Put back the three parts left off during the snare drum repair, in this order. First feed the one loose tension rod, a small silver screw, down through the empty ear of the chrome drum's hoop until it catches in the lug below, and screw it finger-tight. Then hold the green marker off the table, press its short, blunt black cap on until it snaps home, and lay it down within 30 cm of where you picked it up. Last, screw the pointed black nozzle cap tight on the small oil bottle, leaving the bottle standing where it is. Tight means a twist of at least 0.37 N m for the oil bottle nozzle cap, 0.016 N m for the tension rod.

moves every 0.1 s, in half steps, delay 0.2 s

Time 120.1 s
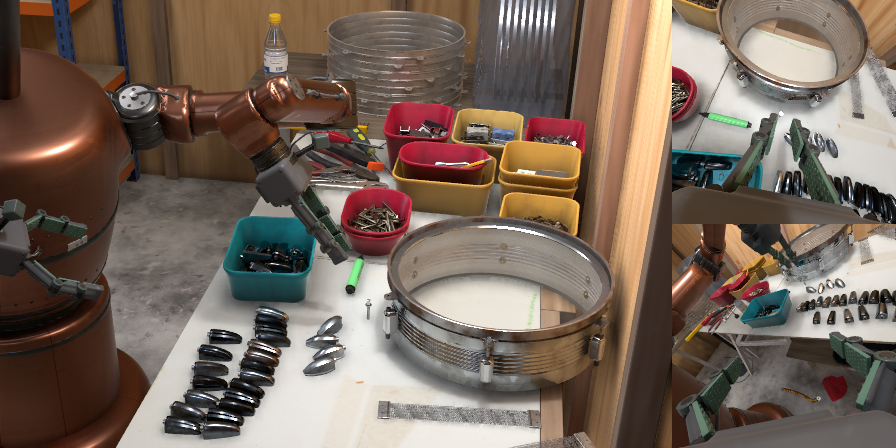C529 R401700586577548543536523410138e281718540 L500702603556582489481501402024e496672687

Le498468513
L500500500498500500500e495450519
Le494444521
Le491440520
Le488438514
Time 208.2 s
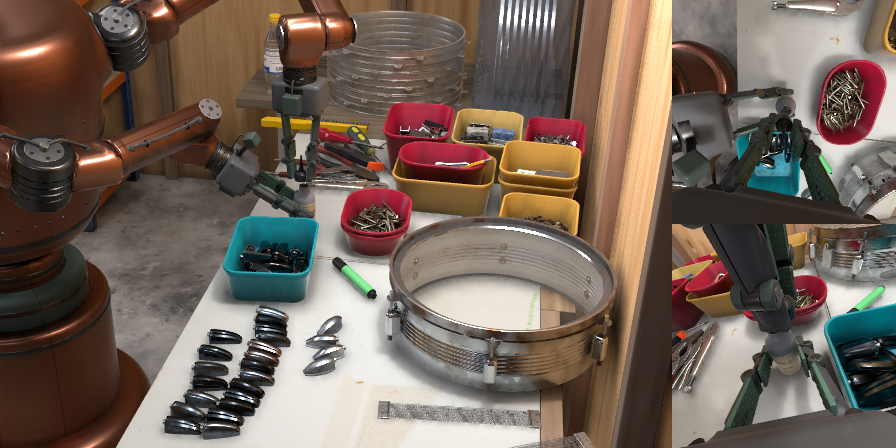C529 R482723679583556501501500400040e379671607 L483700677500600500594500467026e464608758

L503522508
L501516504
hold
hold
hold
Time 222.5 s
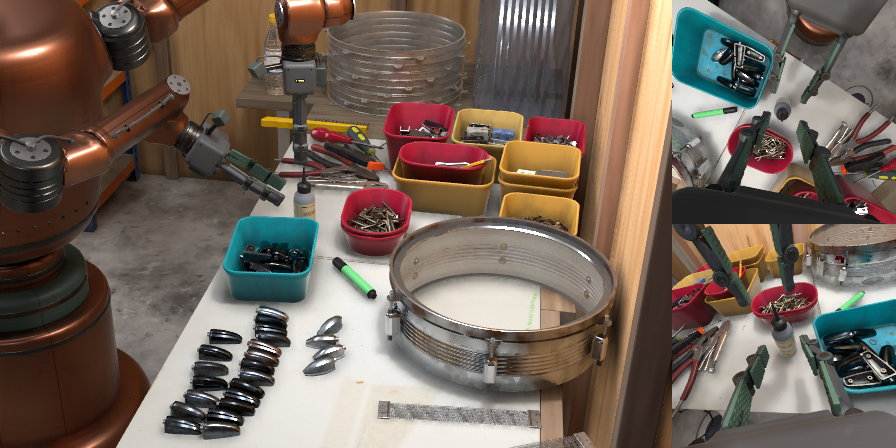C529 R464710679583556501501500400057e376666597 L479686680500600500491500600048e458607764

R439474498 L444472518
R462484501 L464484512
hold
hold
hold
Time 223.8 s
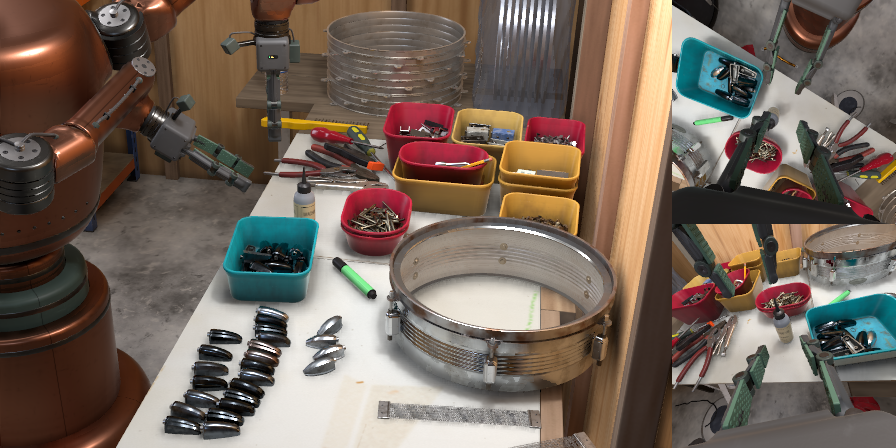C529 R452705679583556501501500400057e375665594 L469680684500600500491500600048e452604768

done
